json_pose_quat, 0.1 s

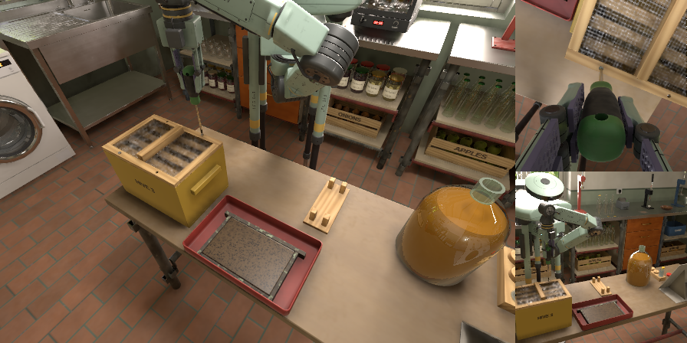R 458 -253 373, 0 0 -100, -5 -100 0, 31. Base. Camera 1078 -5 686, -70 -9 -71, -12 99 -1
{"arm": {"position": [0.458, -0.253, 0.373], "rotation": [0.000, 1.000, -0.024, -0.001], "gripper": 0.031}, "base": [0.000, 0.000, 0.000]}

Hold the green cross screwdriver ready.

{"arm": {"position": [0.457, -0.252, 0.373], "rotation": [0.001, 0.975, 0.224, -0.001], "gripper": 0.015}}
